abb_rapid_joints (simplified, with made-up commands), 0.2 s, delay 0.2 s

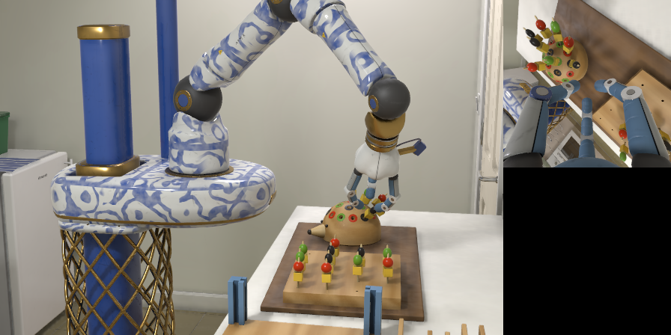R joints 22 44 -16 88 29 76 37, 465 -164 127, -15 47 -87, 2 -88 -47, 27, tips 0 -21 147, 19 11 147, -19 11 146. Torso joints 571. Base. Camera 558 -1656 503, -22 96 -20, 98 22 -1
MoveAbsJ [21.9,43.7,-15.6,88.3,28.7,76.3,37.5], v10, fine, tool0;
g_MoveTo 26.8;
Set_thumb [0.0,-21.2,146.8];
Set_index [18.6,10.9,146.5];
Set_middle [-18.7,10.6,146.4];
Set_torso [570.8];
Set_base [0.0,0.0,0.0];

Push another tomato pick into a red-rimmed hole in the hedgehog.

MoveAbsJ [22.5,33.7,-18.3,101.1,26.3,58.9,28.3], v300, fine, tool0;
g_MoveTo 26.9;
Set_thumb [0.0,-21.3,146.8];
Set_index [18.3,10.7,146.4];
Set_middle [-18.8,10.7,146.3];
Set_base [-0.1,-0.1,0.0];
